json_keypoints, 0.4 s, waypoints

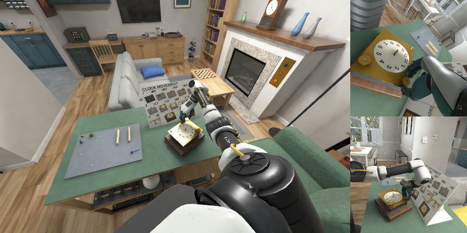R 465 -438 99, 1 0 -100, 5 100 1, 30, tips 15 24 124, 24 69 125, 6 69 125, -10 40 66, -21 39 60. Base. Head -35 46. Camera 60 -52 698, 56 -40 -72, -58 -81 0
{"arm": {"points": [463.7, -438.8, 218.9, 463.3, -463.1, 98.8, 465.8, -413.3, 99.0], "thumb": [14.8, 24.2, 123.9], "index": [23.8, 69.2, 125.2], "middle": [6.2, 69.1, 125.4], "ring": [-9.7, 40.2, 66.4], "little": [-20.9, 38.8, 59.7]}, "base": [0.0, 0.0, 0.000], "head": [-0.619, 0.800]}

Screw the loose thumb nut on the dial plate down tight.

{"arm": {"points": [461.8, -439.7, 218.9, 460.7, -462.0, 98.9, 463.2, -417.3, 99.0], "thumb": [14.8, 28.2, 123.9], "index": [23.8, 65.2, 125.2], "middle": [6.2, 64.1, 125.4], "ring": [-9.7, 40.3, 66.4], "little": [-20.7, 38.7, 59.7]}, "base": [0.0, 0.0, 0.001]}
